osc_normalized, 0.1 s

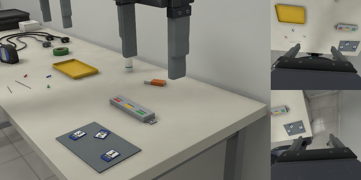R 373 -430 1073, 2 1 -100, -9 -100 -1, 96. L 446 26 1057, 0 0 -100, 0 -100 0, 110. Camera 120 -733 1197, 55 74 -39, 79 -61 -4

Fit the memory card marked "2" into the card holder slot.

[-0.001, 0.090, -0.065, 0.052, -0.047, -0.223, -0.38, 0.000, 0.000, 0.000, 0.000, 0.000, 0.000, -1.00]
